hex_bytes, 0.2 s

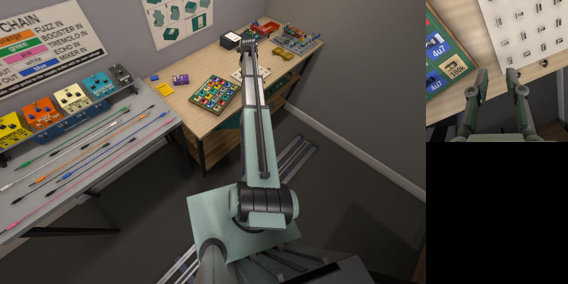R 209 679 880, 14 96 25, 87 -24 44, 28. Base. Camera 790, 0 87 49, 100 0 0

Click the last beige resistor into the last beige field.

87FA1A8B17B095593CB5F800800800
